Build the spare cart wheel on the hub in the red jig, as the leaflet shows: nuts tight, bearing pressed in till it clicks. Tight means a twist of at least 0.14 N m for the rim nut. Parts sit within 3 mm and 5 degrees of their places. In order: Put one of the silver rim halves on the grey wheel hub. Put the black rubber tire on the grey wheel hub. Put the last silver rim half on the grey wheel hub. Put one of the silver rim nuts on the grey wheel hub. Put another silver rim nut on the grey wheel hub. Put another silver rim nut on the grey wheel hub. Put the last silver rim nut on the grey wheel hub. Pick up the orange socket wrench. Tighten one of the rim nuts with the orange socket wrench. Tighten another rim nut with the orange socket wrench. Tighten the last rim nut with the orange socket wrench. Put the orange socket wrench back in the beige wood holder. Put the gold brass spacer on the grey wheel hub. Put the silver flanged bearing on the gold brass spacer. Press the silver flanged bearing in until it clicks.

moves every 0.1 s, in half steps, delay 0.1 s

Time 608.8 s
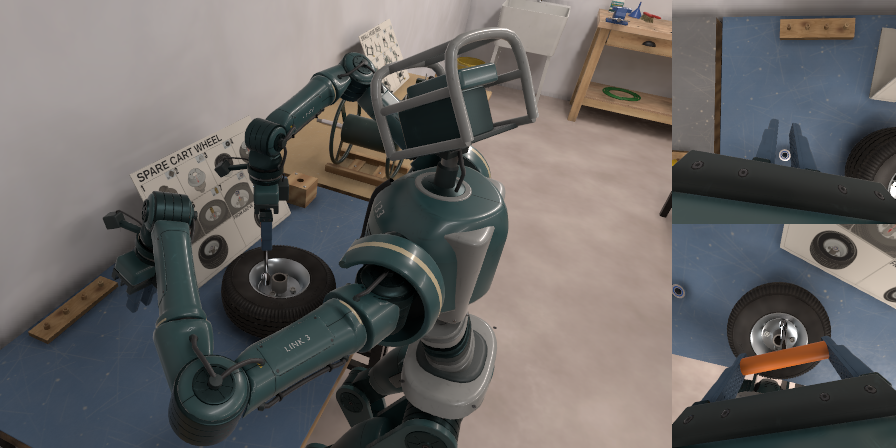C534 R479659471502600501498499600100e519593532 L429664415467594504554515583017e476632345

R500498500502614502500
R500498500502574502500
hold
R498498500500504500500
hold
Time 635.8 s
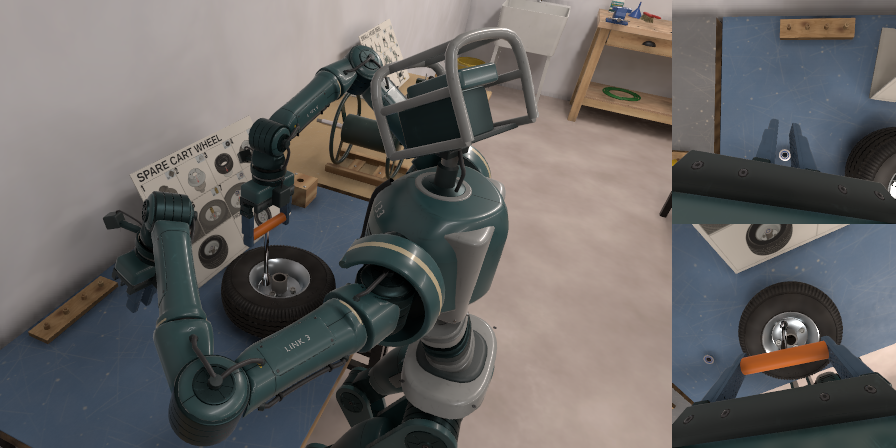C534 R480659471500600500559500581100e522589530 L430664415467594504554515583017e476632345

R500502500500498500510
hold
R500500500
R500498500500500500500
R500498500500492500500
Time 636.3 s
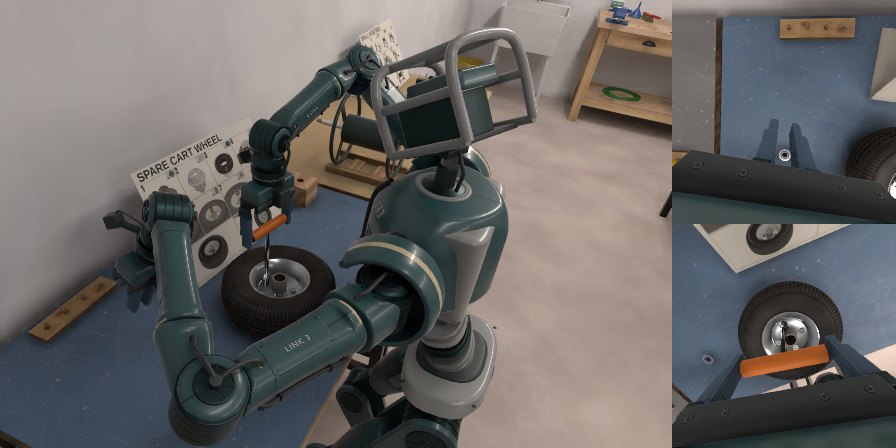C534 R480659470500600501559500581110e522589530 L430664415467594504554515583017e476632345

R500500500500450500500
R500500500500404500500
R500500500500380500500e484532516
R500500500500378500500
R500500500498376500500
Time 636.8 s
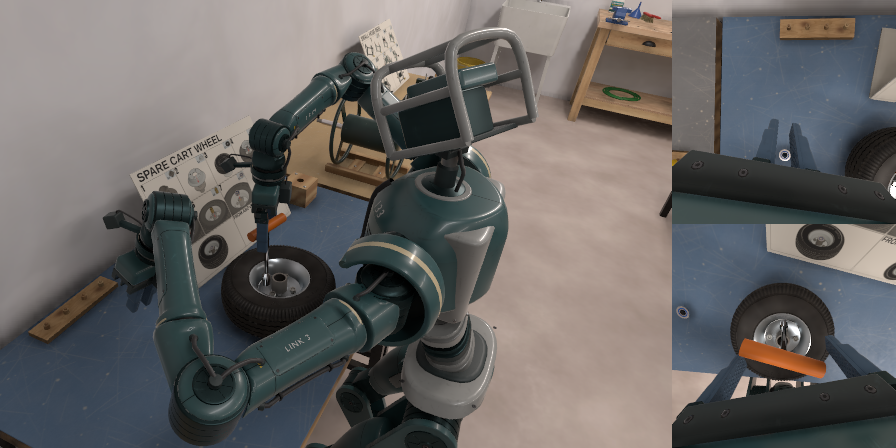C534 R480659471500600501495499600110e520593533 L429664415467594504554515583017e476632345

R500500500498376500500
R500500500500376500500
R500500500500376500500e488528505
R500500498500374500500
R500500500498374500500
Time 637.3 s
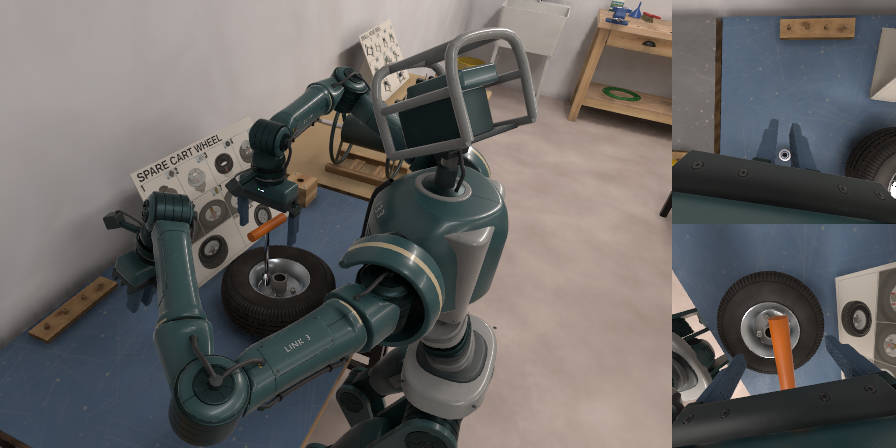C534 R480659471500600501408500539110e516602536 L430664415467594504554515583017e476632345

R500500500498376500500
R500502500498376500500
R500500498500374500500e490522499
R500500500500382500500
R500500500500426500500
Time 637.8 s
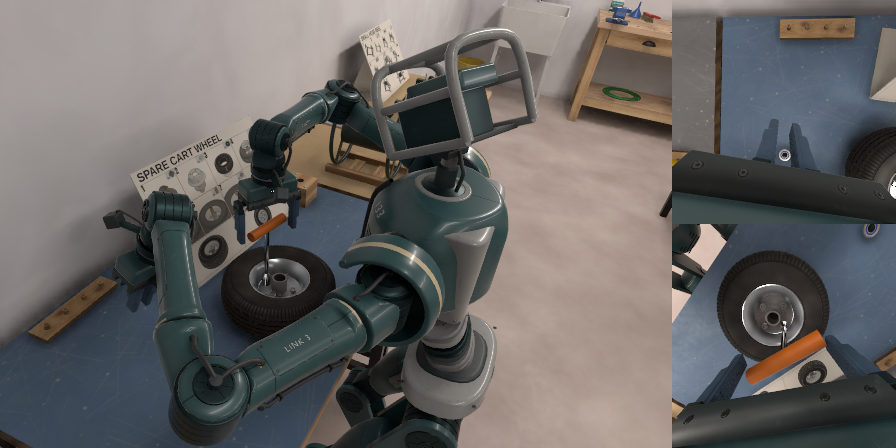C534 R480659470500600501425500434110e513610537 L429664415467594504554515583017e476633345

R500502502500472500460
R500500500500496500460
R500500500500500500460
R500500500500500500490
R500500500500508500490
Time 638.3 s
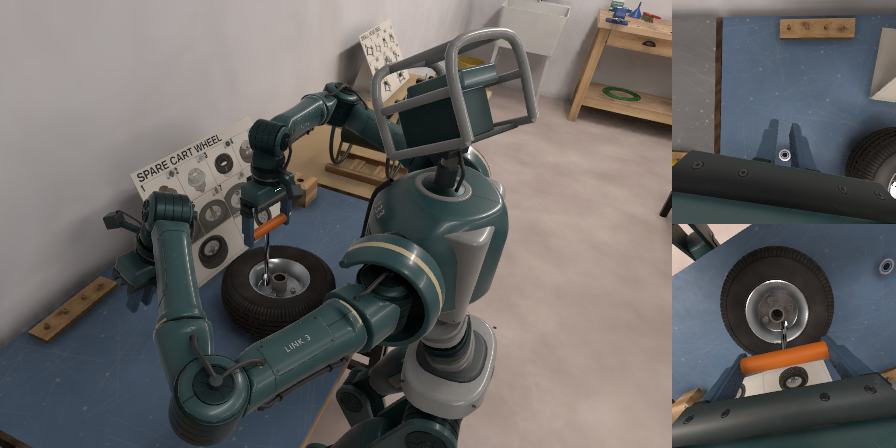C534 R480659471500600501441501419100e512612537 L430664415467594504554515583017e476632345

R500500500500542500490
R500500500500578500500
R500500500500598500500
R500500500500602500500e510474497
R500500500502602500500
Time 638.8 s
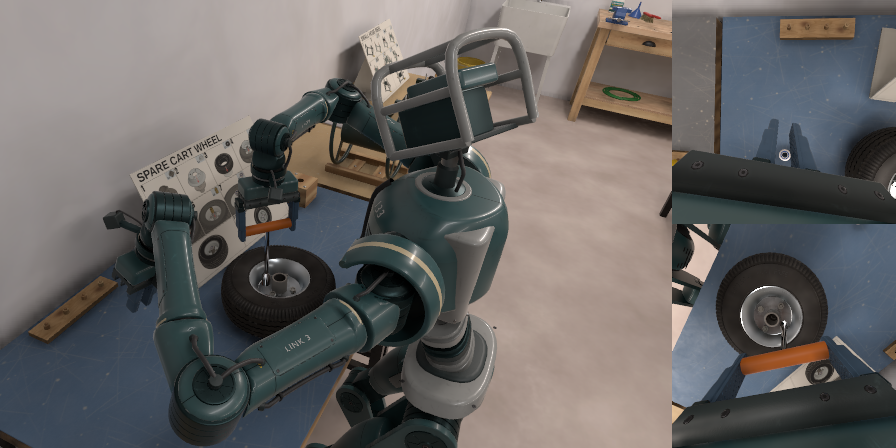C534 R480659471500600500407500463100e513610537 L430664415467594504554515583017e476632345

R500500500502602500500
R500500500502602500500
R500500500500602500500
R500500500502604500500
R500500500502598500500e511470491
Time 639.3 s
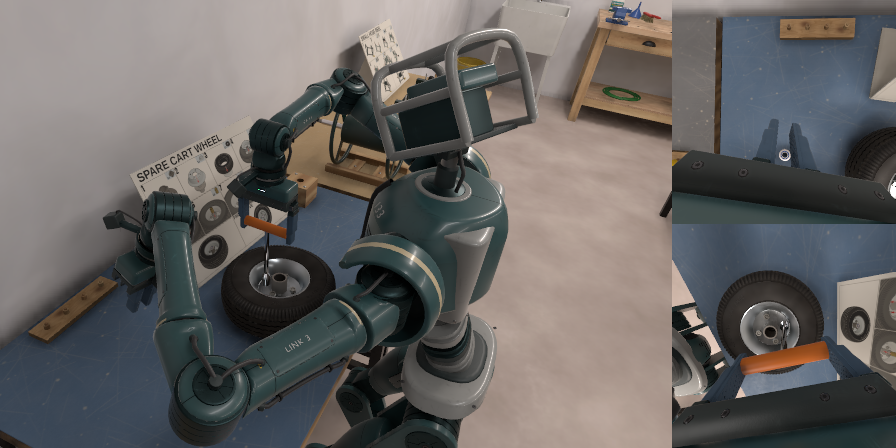C534 R480659470500600500414500551100e516603536 L430664415467594504554515583017e476633345

R500500500502568500500
R500500502500536500500
R500500502500518500500
R500500500500514498500
R500500500502514498500
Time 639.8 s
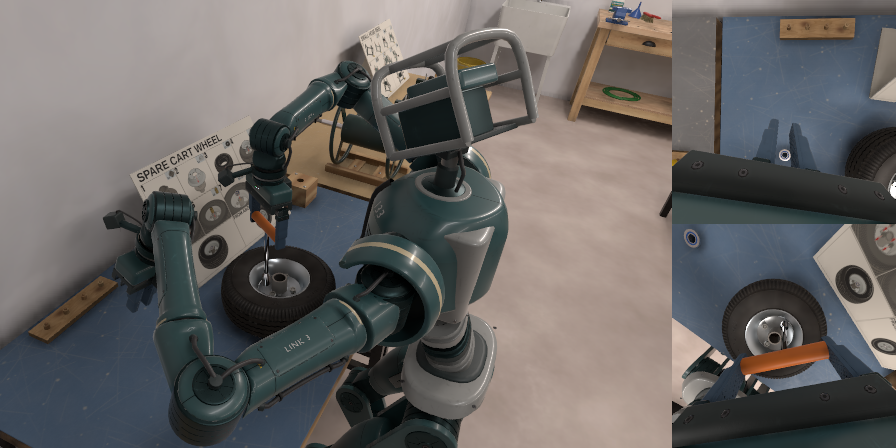C534 R480659471499600500445500584100e517599535 L429664415467594504554515583017e476633345

R502500500502514500500
R502500500500514500500
R500500502500514498500
R500500500500516498500
R500500500500516498500
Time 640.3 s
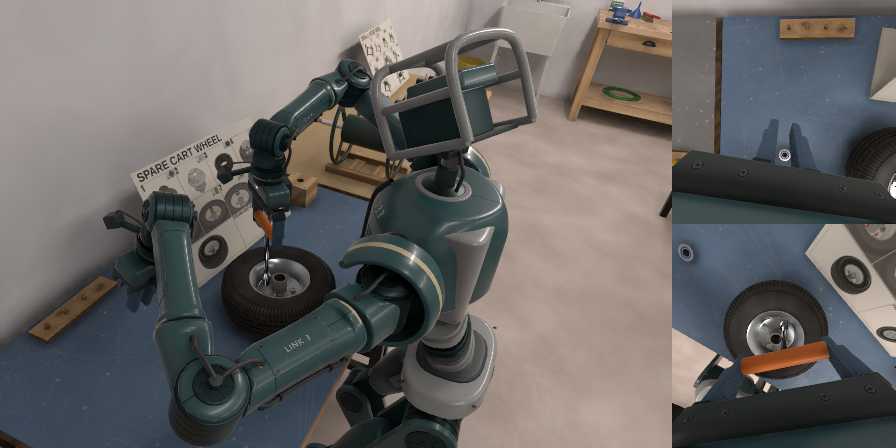C534 R480659471500600500456500590100e518598535 L429664415467594504554515583017e476633345

R502500500502514500500
R502500500500514500500
R502500500500516498500
R500500500500516498500
R500500500500512498500
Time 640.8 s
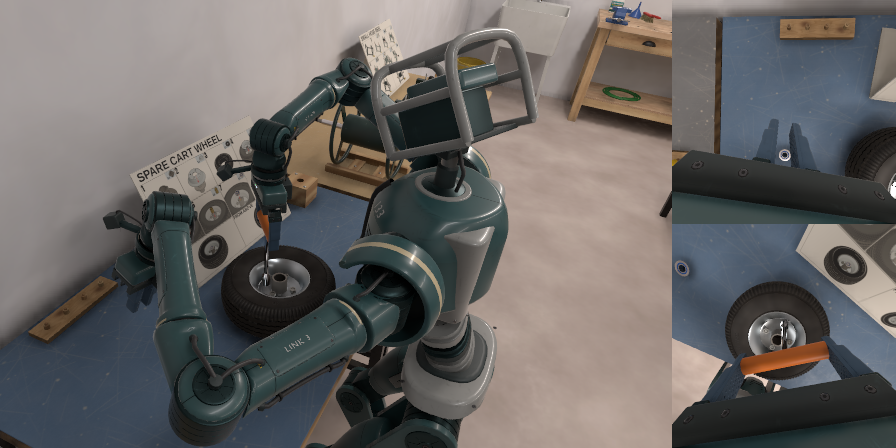C534 R480659471500600500469500595100e518597534 L429664415467594504554515583017e476633345

hold
R500500500500504500500
R500500500500506500500
R500500500500508500500
hold
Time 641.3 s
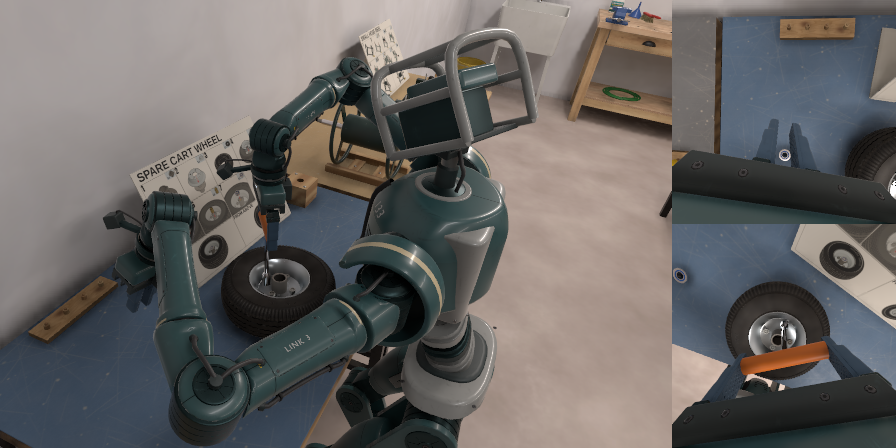C534 R480659471500600501474499597100e518597534 L430664415467594504554515583017e476633345

R500500498500506500500
hold
R500500498498506500500
R500500500498506500500
R500500500498506500500
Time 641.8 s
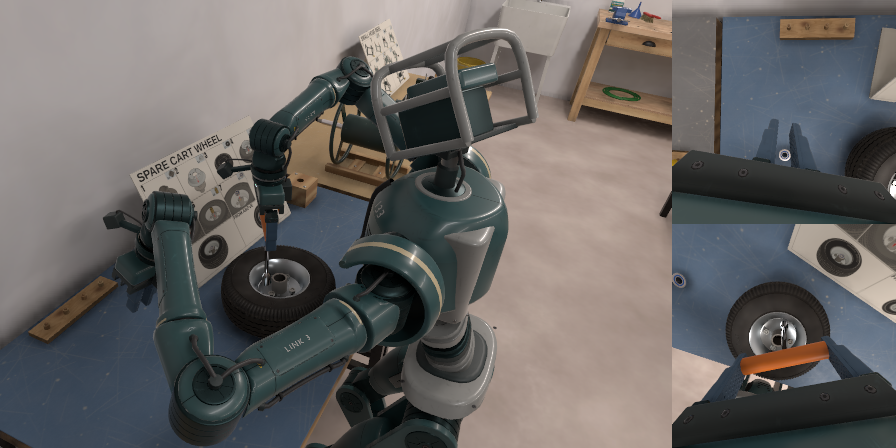C534 R480659471500600501478499598100e518596534 L430664415467594504554515583017e476633345

R500500498498506498500
R500500498500506498500
R500500498500506500500
R500500500500498500500
hold
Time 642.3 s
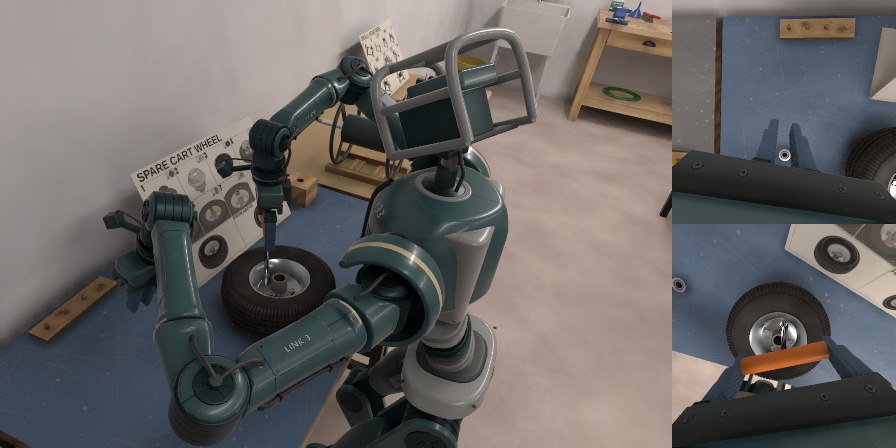C534 R480659471500600501482499598100e519596533 L430664415467594504554515583017e476633345

hold
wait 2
R500500500500506500500
R500500500500512500500
hold
hold
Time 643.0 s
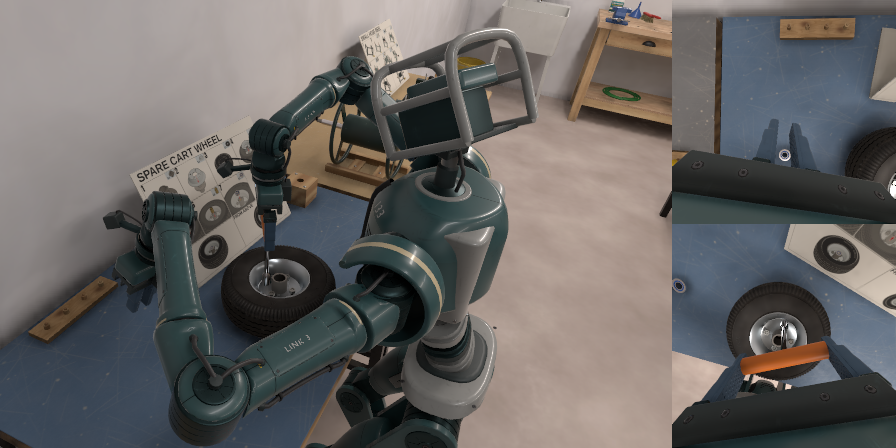C534 R480659471500600501483499599100e519596534 L430664415467594504554515583017e476633345

hold
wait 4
R500500500500508500500
R500500500500512500500
R500500500500510500500
hold
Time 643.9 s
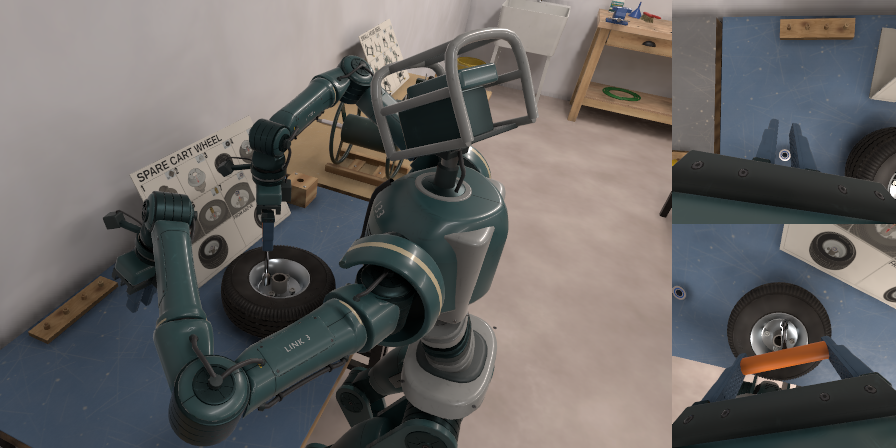C534 R480659471500600501489499599100e519595533 L430664415467594504554515583017e476633345

hold
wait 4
R500500500500498500500
R500498500500494500500
R500490500500490500500
R500478500500488500500
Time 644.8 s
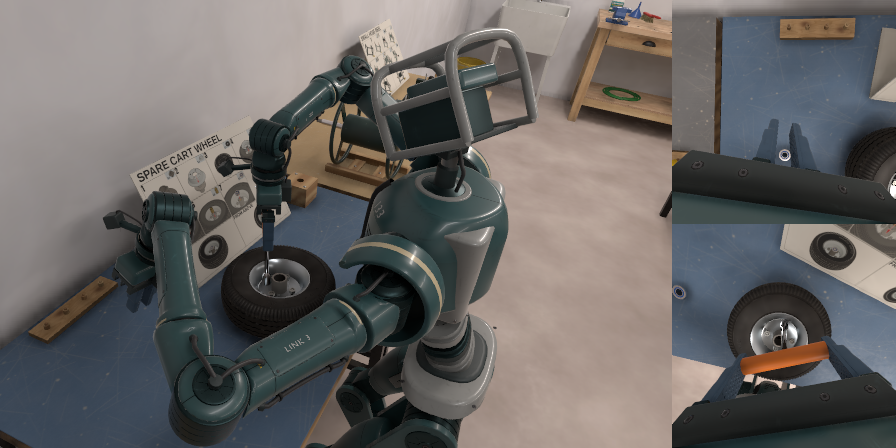C534 R480659471500600501487499599100e519596533 L429664415467594504554515583017e476633345

R500464500500486500500
R502456500500482500500
R504456498500468500500
R508464497500450500500
R512478495500430500500
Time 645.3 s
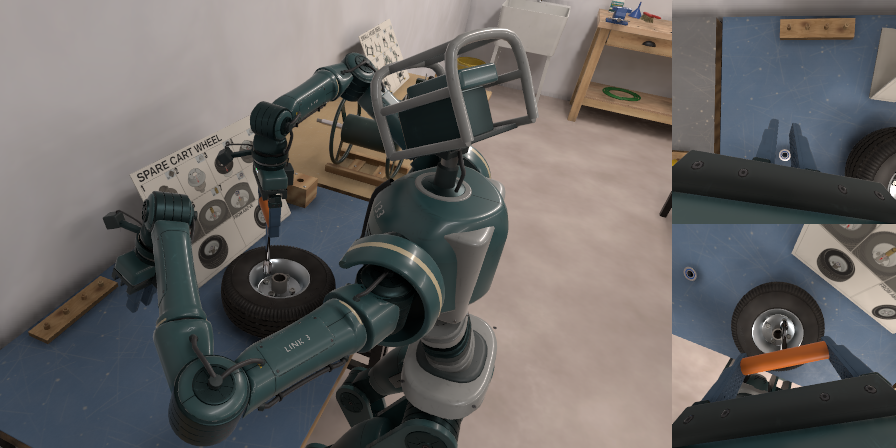C534 R481649470500600501466499594100e520594533 L429664415467594504554515583017e476633345

R514490495500414500500
R515496492500402500500
R515496492500400498500e490520505
R515498492500398498500e490520503
R515498492500398498500e488522503
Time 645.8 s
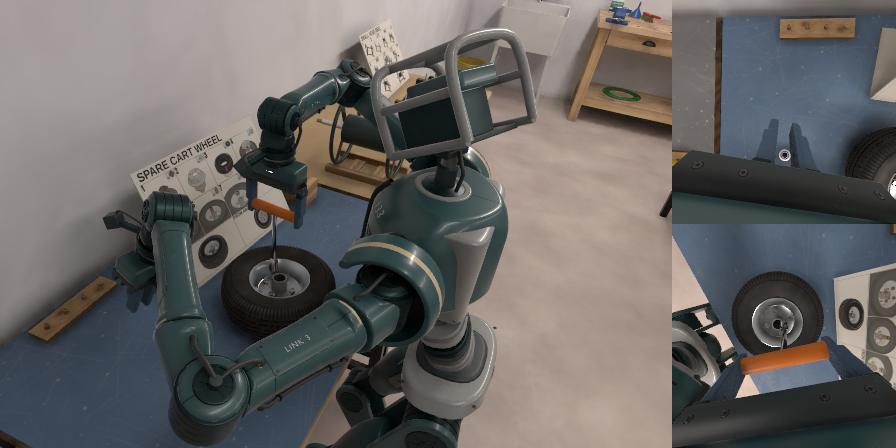C534 R484647469500600501408499540100e518598535 L429664415467594504554515583017e476633345

R517498494500398500500e488524503
R517496494500396500500e488524503
R517498494500396498500e488524501
R515498492500398498500
R515498492500398498500
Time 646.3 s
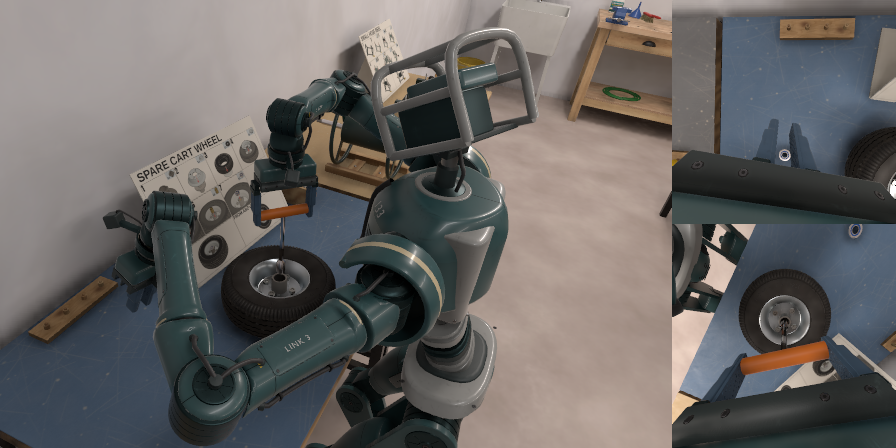C534 R489647467500600502413501450100e515604536 L429664415467594504554515583017e476632345

R515496492500396500500e496508498
R517496492500396500500e502496498
R517498492500398500500e502494498
R517498492500398498500e502494498
R513500493500404498500e498502498
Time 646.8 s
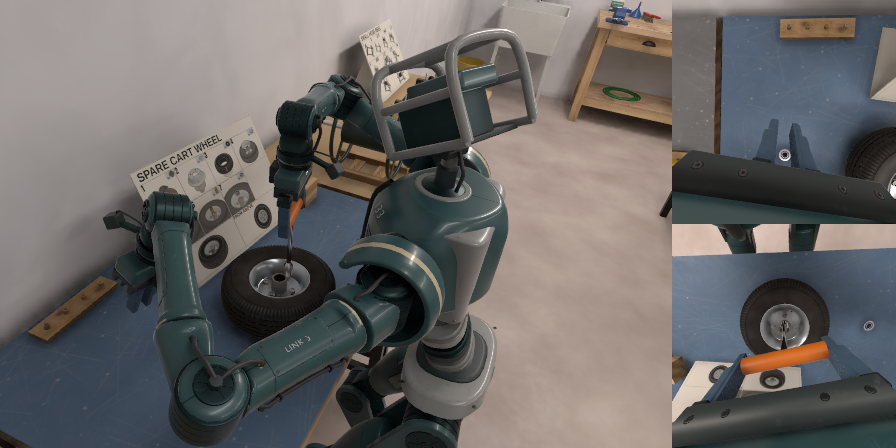C534 R493647465499600502488502401100e514607535 L430664415467594504554515583017e476633345

R512510495500416500500e492516499
R510522495500432500500e490524501
R508530497500456498500
R504534500500476500500
R502528500500490500500
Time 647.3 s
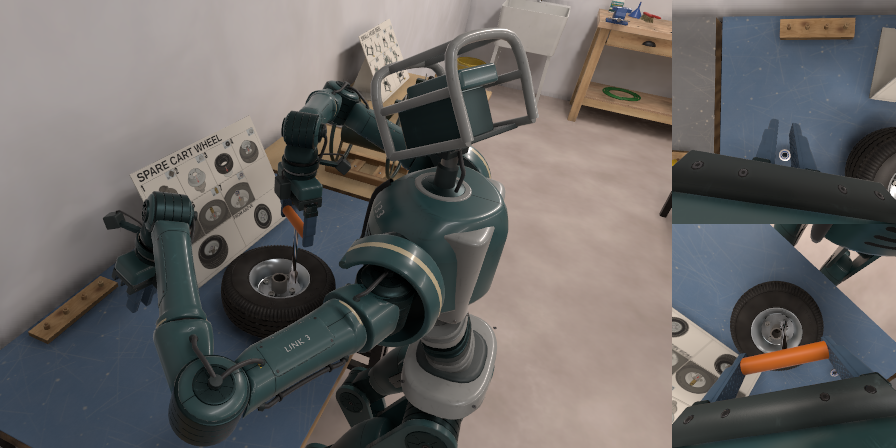C534 R495651464500600502546502411100e512610535 L429664415467594504554515583017e476633345

R500518500
R500508500
hold
R500500500
hold
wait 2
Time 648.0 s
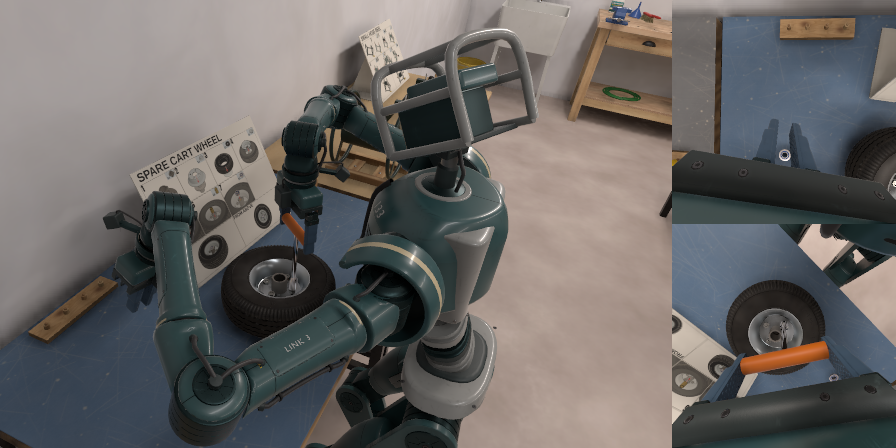C534 R495655464500600502548502413100e511613535 L429664415467594504554515583017e476633345

hold
R500500500
R500502500500498500500
R500506500
R500508500
R500510500
R500510500
R500498500
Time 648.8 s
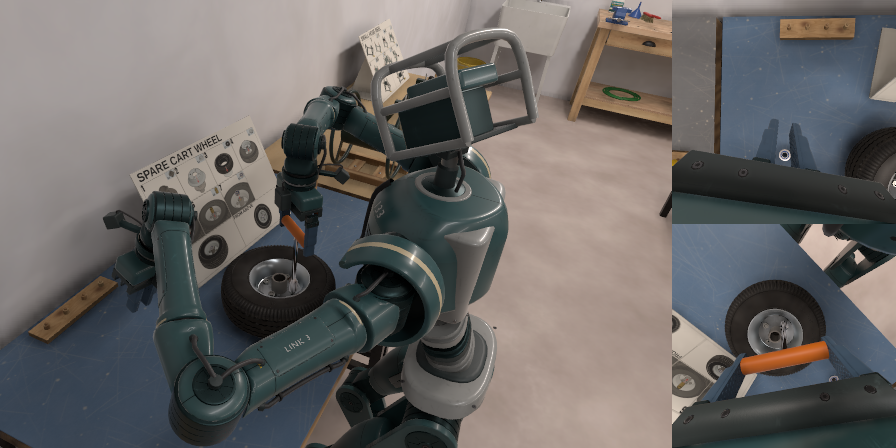C534 R495656464500600502549502413100e511614535 L430664415467594504554515583017e476633345

hold
hold
R500500500
hold
hold
hold
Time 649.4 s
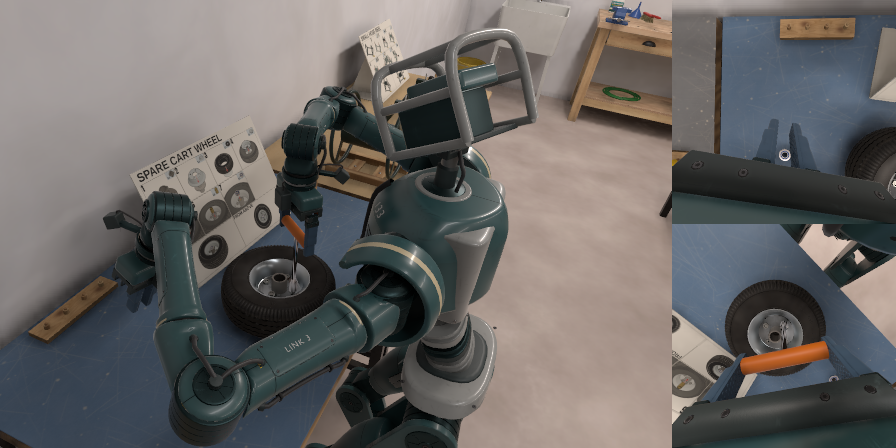C534 R495656464500600502549502413100e511614535 L430664415467594504554515583017e476633345

R500496500
hold
R500496498
hold
R500502500
R498508500
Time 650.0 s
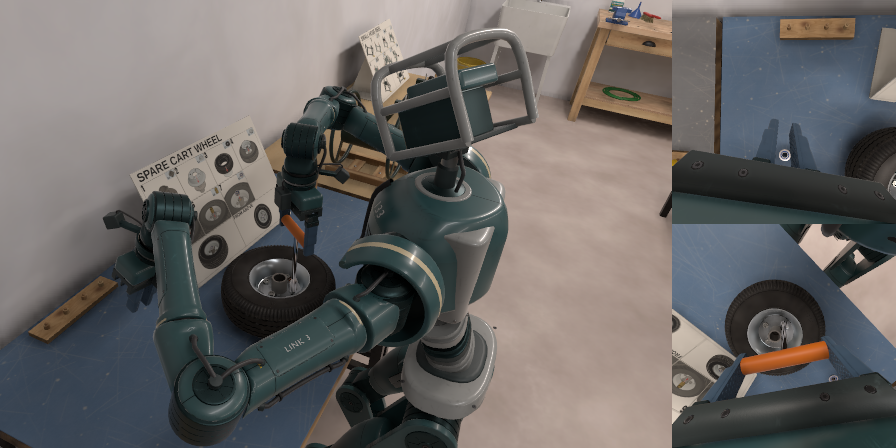C534 R495656464500600502549502413100e511614535 L429664415467594504554515583017e476633345

R498510500
R500510500
R502510500
R502510500
hold
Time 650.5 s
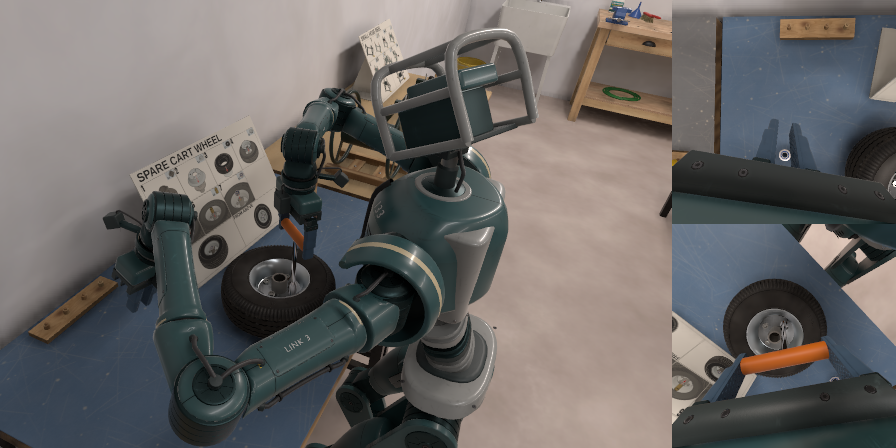C534 R495659464500600502549502413100e511615535 L429664415467594504554515583017e476633345

hold
R500500500500508500500
R500500500500548500500
R500500498500592500500
R500500498500614500500
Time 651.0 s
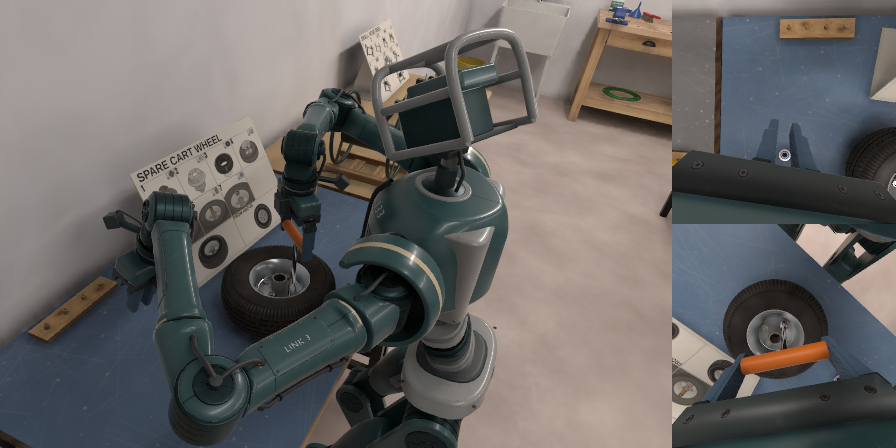C534 R495659464499600502537502407100e511614535 L429664415467594504554515583017e476633345

R500500498500620500500e512466501
R500500500500622500500
R500500500500620500500
R500500498500622502500
R500500498500622502500e518462496
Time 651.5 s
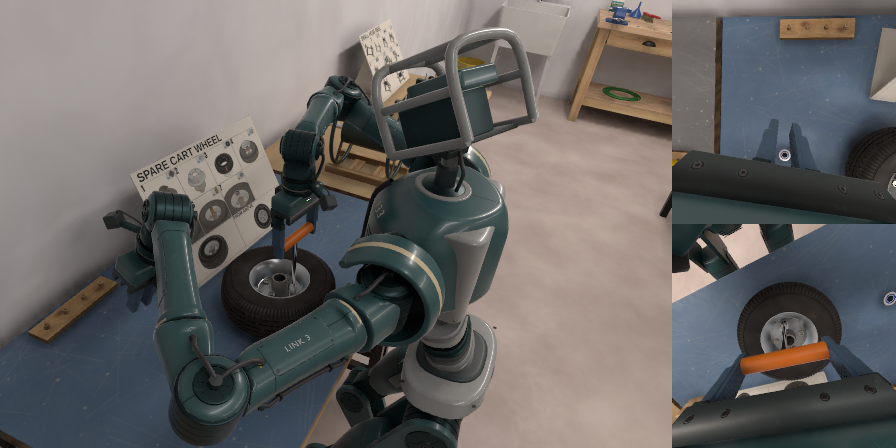C534 R495659464500600502437501423100e514607535 L429664415467594504554515583017e476632345

R500500500500622502500
R498500500498620500500
R498500500498620500500
R498500500500620502500e521456490
R500500500500622502500
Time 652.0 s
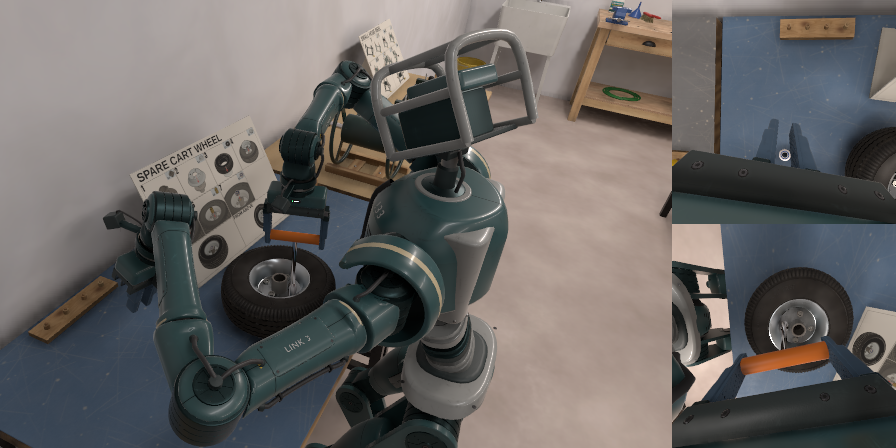C534 R495659464500600501402500520100e518598534 L430664415467594504554515583017e476633345

R500500500500620502500
R498500500500622502500
R498500500500620500500e528454477
R500500500500622500500
R500500500502620502500
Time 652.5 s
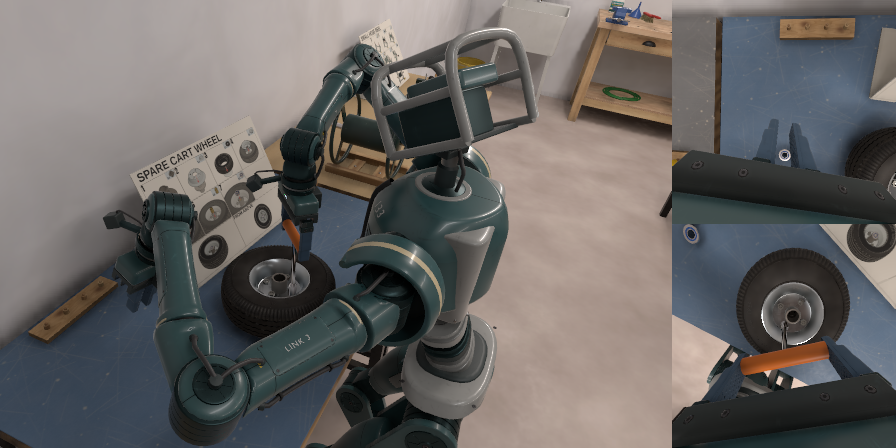C534 R495659464500600500473500596100e524587530 L430664415467594504554515583017e476632345

R500500500502620502500
R500500500500614502500
R500500500500574502500
R500500500500530500500
hold
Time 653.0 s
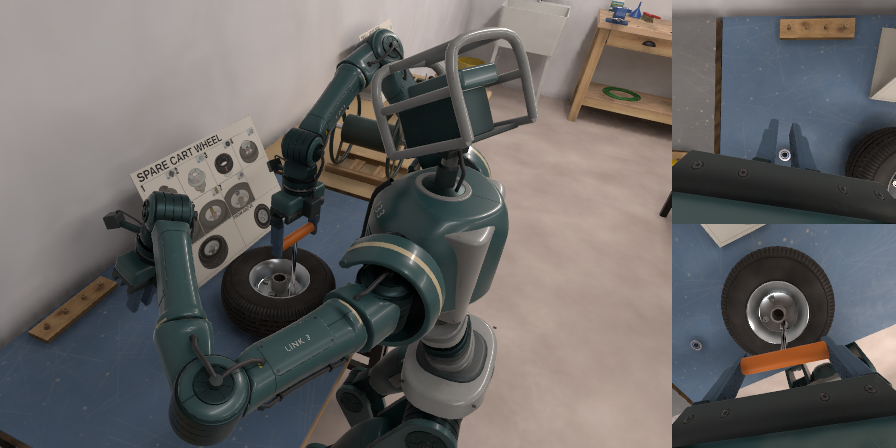C534 R495659464499600501563500578100e531577523 L430664415467594504554515583017e476632345

hold
R500500500500500502510
hold
hold
hold
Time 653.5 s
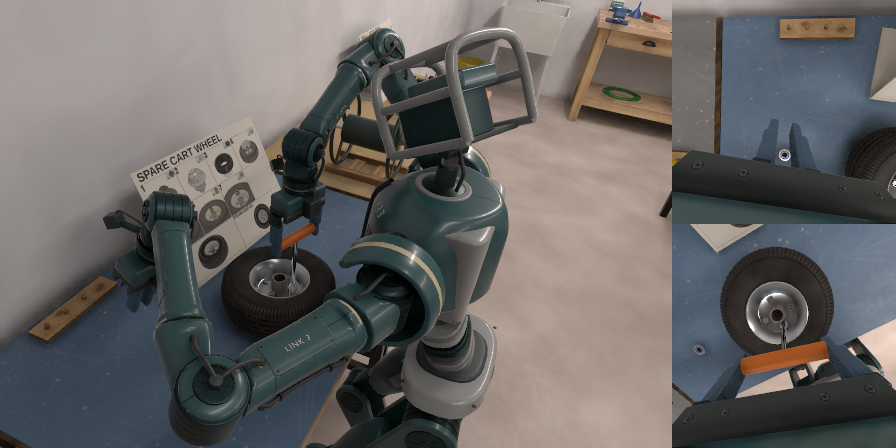C534 R495659464498600501565500576100e531577523 L430664415467594504554515583017e476632345

hold
hold
R500500500500492500500
R500500500500456500500
R502500500500416498500
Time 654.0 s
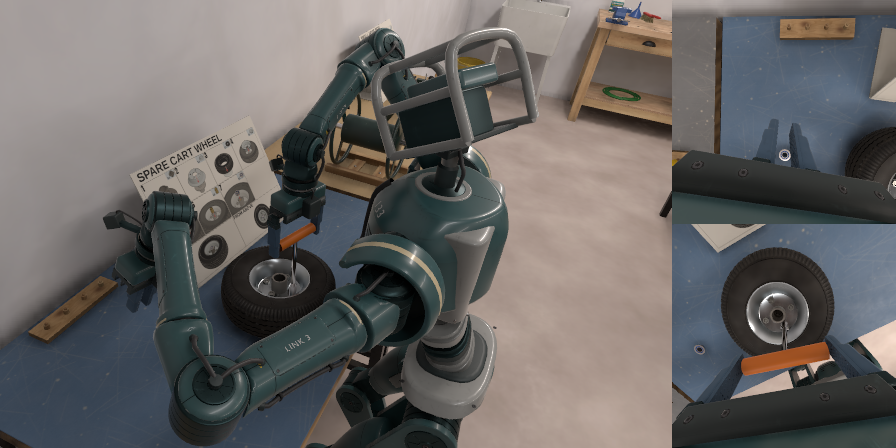C534 R495659464498600501564500577110e531577523 L430664415467594504554515583017e476632345

R502500500502394498500
R500500500500390500500e476534523
R500500498500392500500
R500500500500392500500
R500500500500392500500
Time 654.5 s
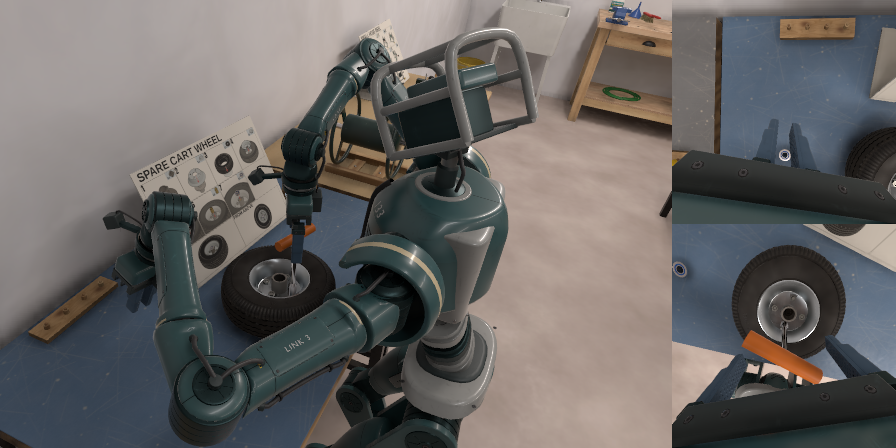C534 R495659464499600501482499598110e525585529 L430664415467594504554515583017e476632345

R500502500500392500500
R500500500502392500500
R500500500502390500500e481534510
R500500500500390498500
R500500500500390498500
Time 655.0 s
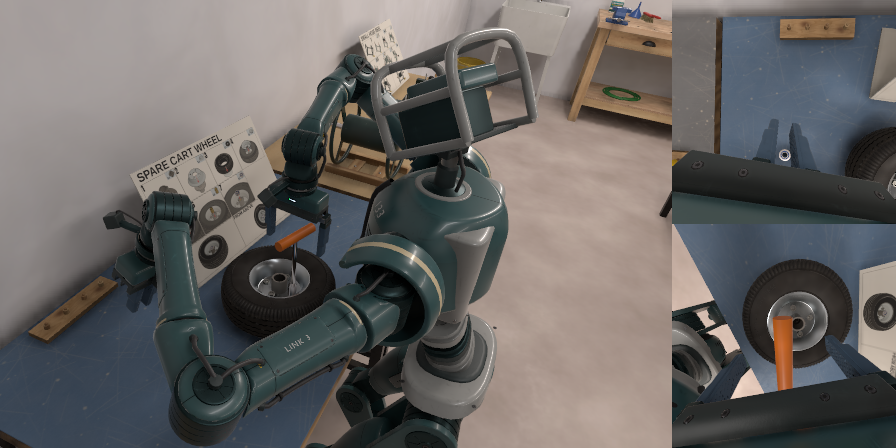C534 R495659464499600501408498540110e519595534 L429664415467594504554515583017e476632345

R500500500500390500500
R500500500500390500500e486528503
R502500500500392500500
R500500498500398500500
R500502500500434500500
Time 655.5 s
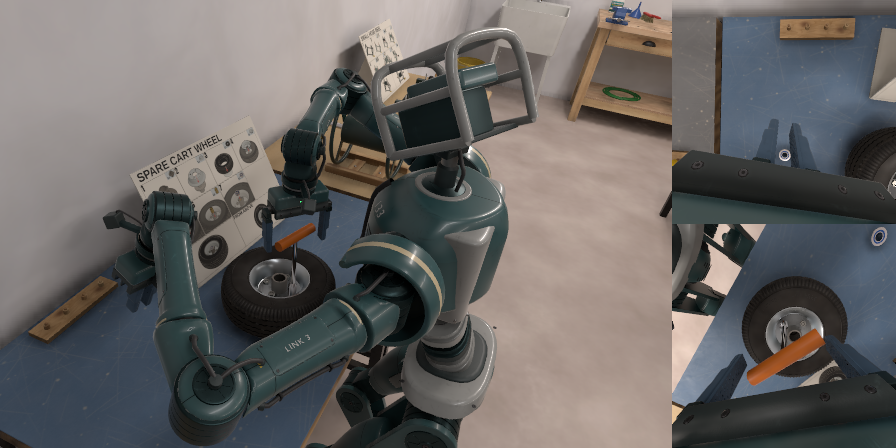C534 R495659464499600501416500446110e515604536 L429664415467594504554515583017e476632345

R500500500500474500460
R500500500502496500460
R500500500502500500460
R500500500500500500490
R500500500500510500490
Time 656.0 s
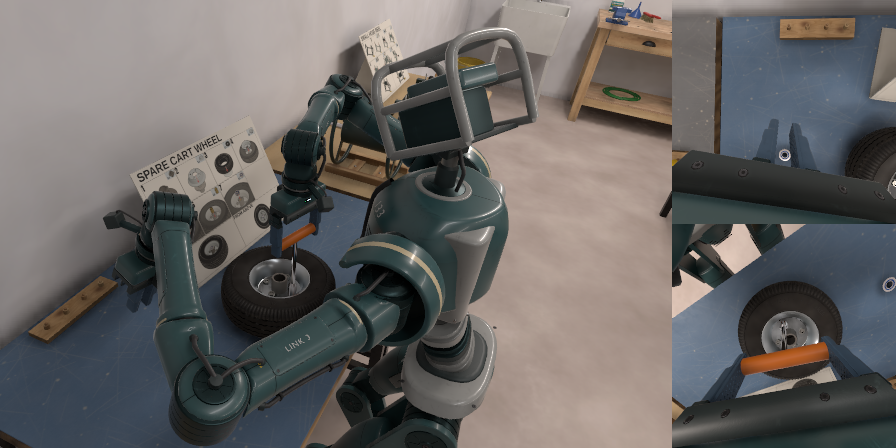C534 R495659464499600501436501423100e514607536 L430664415467594504554515583017e476632345

R500500500500550500490
R500500500500596500500
R500500500500620500500e518462496
R500500500500624500500
R500500500500624500500
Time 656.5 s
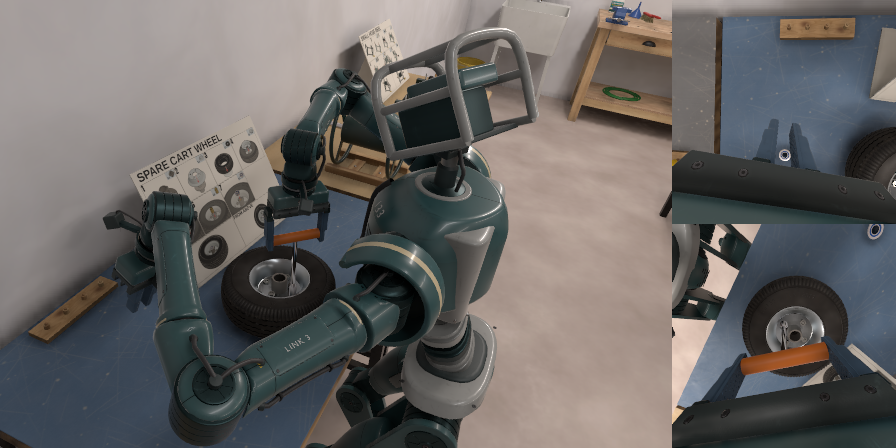C534 R495659464499600501405500470100e516602535 L429664415467594504554515583017e476632345

R502500500500624500500e521458488
R502500500500626500500
R502502500500624500500
R500502500500624500500
R500502500500624500500e526456477
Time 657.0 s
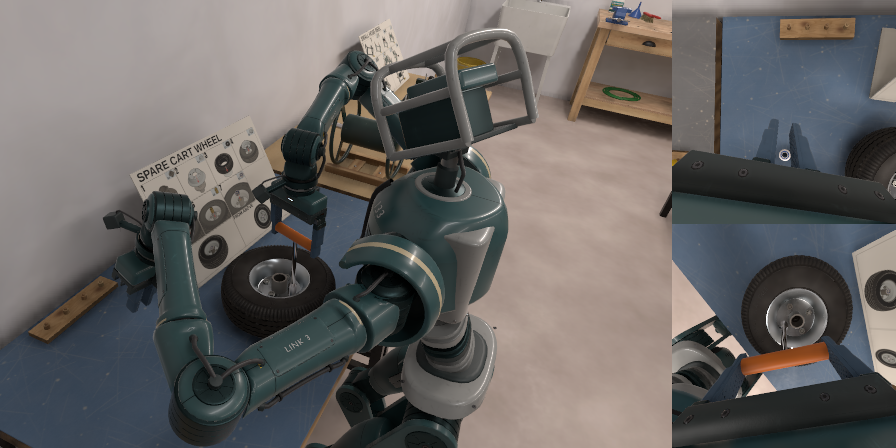C534 R495659464499600501432498573100e521591532 L430664415467594504554515583017e476633345

R500502500500626500500
R500502500500624500500
R500502500500626500500
R500502500500618500500e533458466
R500502500500574500500
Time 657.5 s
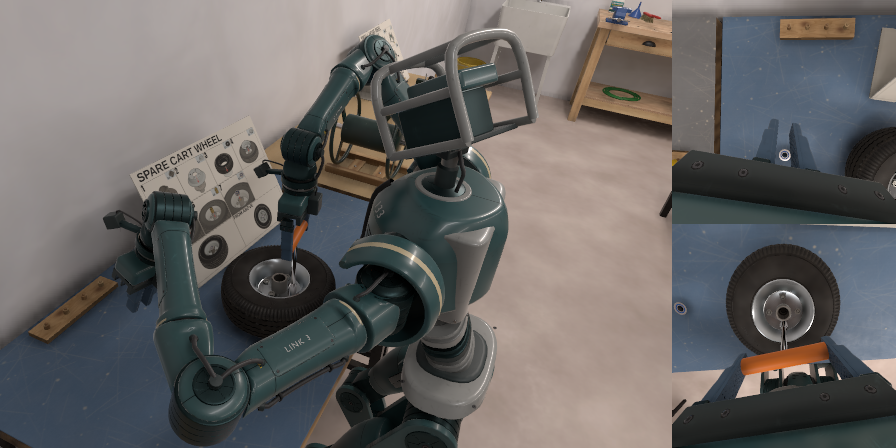C534 R495659464499600501536499593100e528581526 L430664415467594504554515583017e476633345

R500502500500530500500
hold
hold
R500502498500498500510
hold
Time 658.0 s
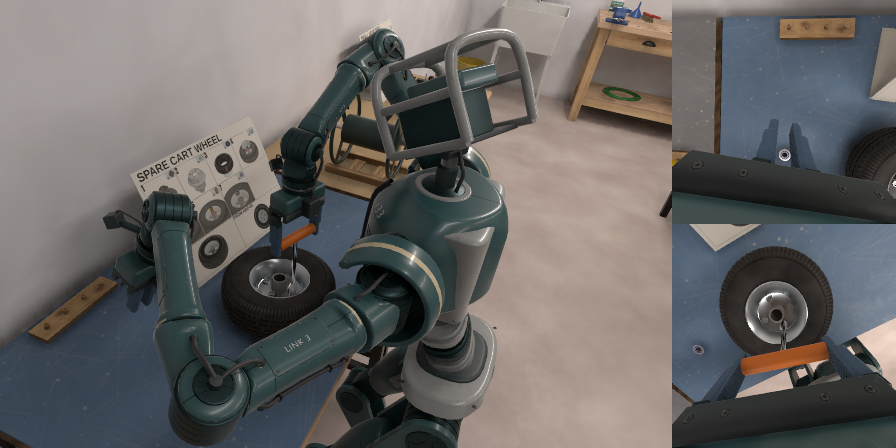C534 R495659464500600501565500576100e531577523 L430664415467594504554515583017e476633345

hold
hold
R500498500500492502500
R500498500500450500500
R500500500500404500500
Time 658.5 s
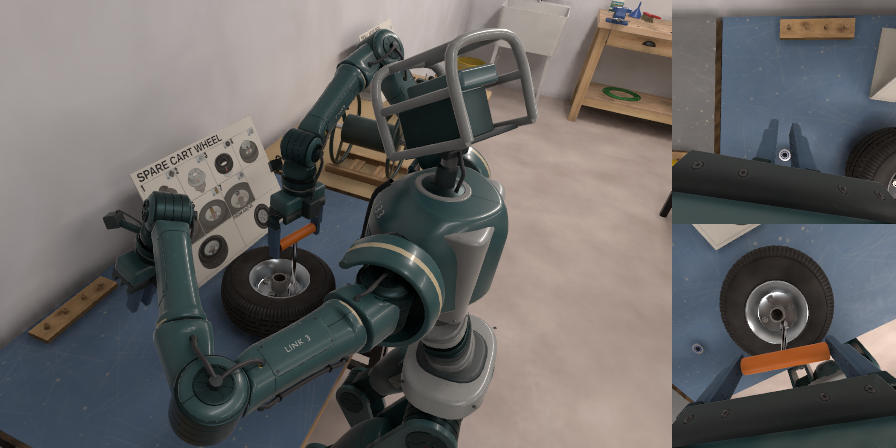C534 R495659464499600501563500577110e531577523 L430664415467594504554515583017e476633345

R500500502500380500500
R500500502500378500500
R500500500500376500500
R500500498500376500500e474540519
R500500500500374500500
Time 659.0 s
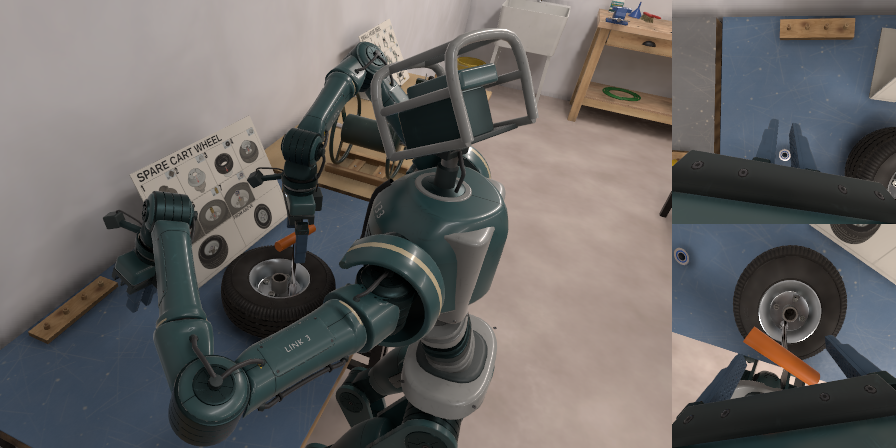C534 R495659464499600501470499595110e523588531 L430664415467594504554515583017e476633345

R500500500500374500500
R500502500500376498500
R500500500500378500500e481536508
R500500498500378500500
R500500500500376500500
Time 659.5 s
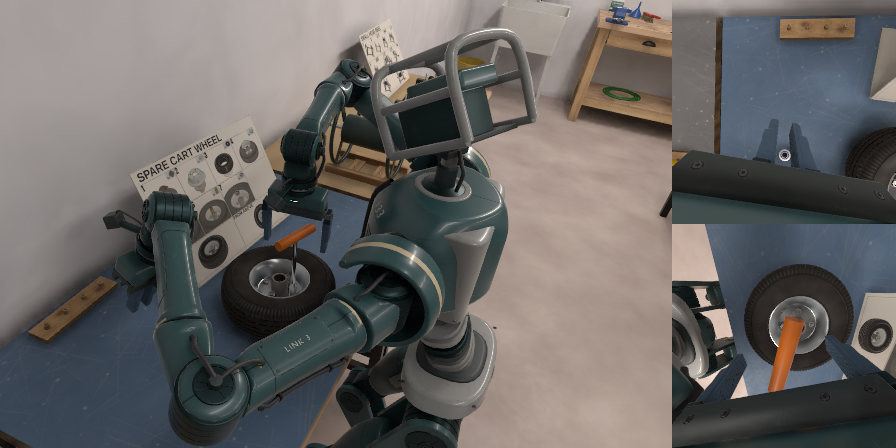C534 R495659464499600501401499514110e517599535 L429664415467594504554515583017e476632345

R500502500500374500500
R500500500500384500500
R502500500502426500500e494514499
R500500500502470500460
R500500500500494500460
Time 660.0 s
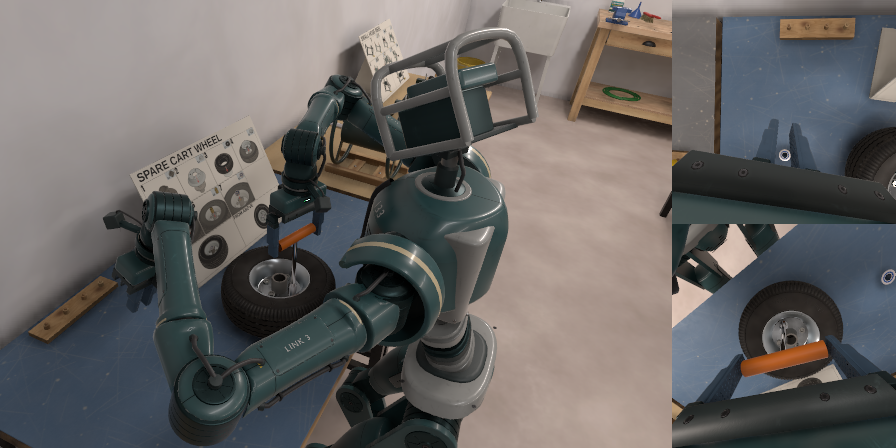C534 R495659464499600501433500426110e514607536 L429664415467594504554515583017e476633345

R500500500500502500460
R500500500500502500460
R500500500500508500490
R500500500500550500490
R500500500500596500490
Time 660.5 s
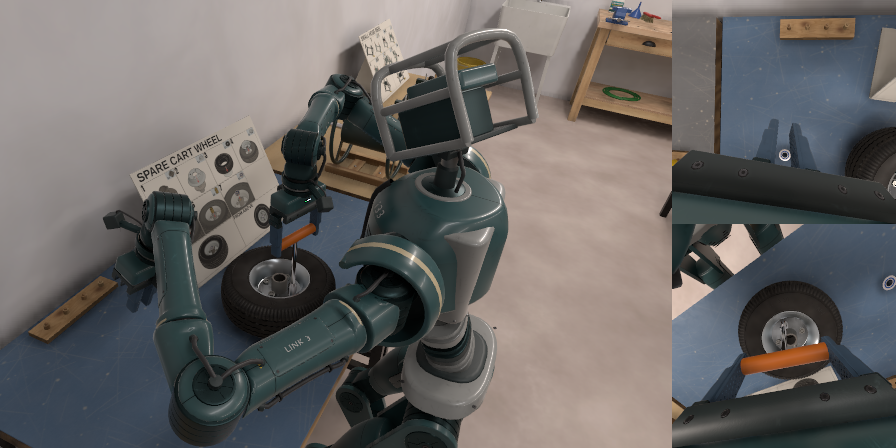C534 R495659464499600501434500425100e514607536 L429664415467594504554515583017e476633345

R500500500500620500500
R500500500500624500500e517460494
R500500500500624500500
R500500500500624500500
R502502500500624500500e523458488
